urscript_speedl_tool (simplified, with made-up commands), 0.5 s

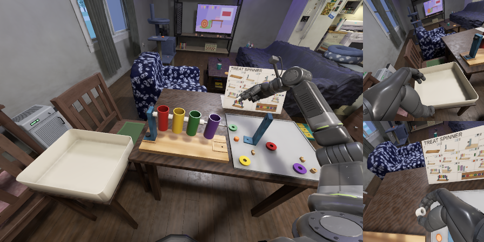R 315 346 566, -74 68 0, 32 34 88, 16, tips 15 32 124, 24 65 125, 7 62 125, -10 42 56, -22 42 51. L -550 301 197, 35 94 5, 12 0 -99, 68, tips 15 -5 124, 24 -88 125, 6 -88 126, -10 -40 66, -21 -39 60. Base. Head -21 37. Camera 578, 2 67 74, 100 -3 0

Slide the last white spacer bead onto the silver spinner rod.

right: speedl(in_tool([-0.034, -0.134, -0.002, 0.19, 0.43, 0.09]), a=5)
right: rq_move(252)
right: set_thumb([0.000, 0.000, 0.000])
right: set_index([0.000, 0.000, 0.000])
right: set_middle([0.000, 0.000, 0.000])
right: set_ring([0.000, 0.000, 0.000])
right: set_little([0.000, 0.000, 0.000])
left: speedl(in_tool([0.001, 0.001, 0.000, 0.00, 0.00, 0.00]), a=5)
left: rq_move(73)
left: set_thumb([0.000, 0.000, 0.000])
left: set_index([0.000, 0.000, 0.000])
left: set_middle([0.000, 0.000, 0.000])
left: set_ring([0.000, 0.000, 0.000])
left: set_little([0.000, 0.000, 0.000])
set_base([0.000, 0.000, 0.000])
set_head([0.00, 0.00])
